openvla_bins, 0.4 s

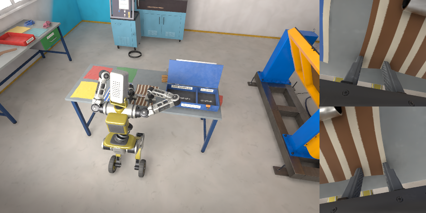R -93 -14 1886, -3 68 73, 99 13 -8, 41. L -293 -41 1904, -2 68 73, 99 13 -9, 40. Base. Camera 1386, 2 -68 -73

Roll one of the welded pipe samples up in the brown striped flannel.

128 128 128 128 128 128 89 128 129 129 128 128 128 93 128 128 128
